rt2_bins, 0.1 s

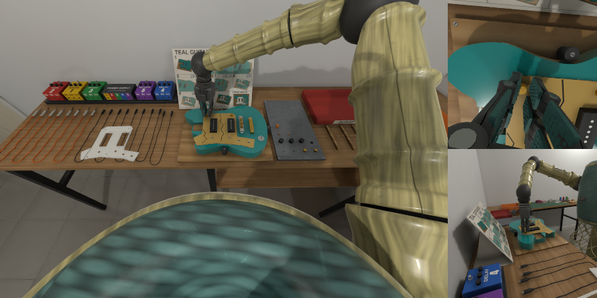R 718 163 93, 0 0 -100, -8 -100 0, 15. Base. Head 7 55. Camera 122 9 635, 57 7 -82, 12 -99 0

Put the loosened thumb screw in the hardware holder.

0 128 128 125 128 128 126 221 128 128 128 128 128
